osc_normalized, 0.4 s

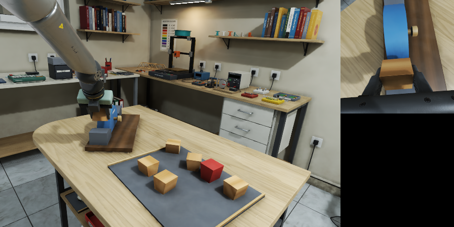R 553 382 116, 37 42 -83, 75 -66 0, 49. Base. Camera 163 -362 406, 68 66 -32, 71 -70 6

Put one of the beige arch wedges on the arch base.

[0.038, 0.026, -0.136, 0.069, -0.078, -0.001, 0.28, 0.000, 0.000, 0.000]
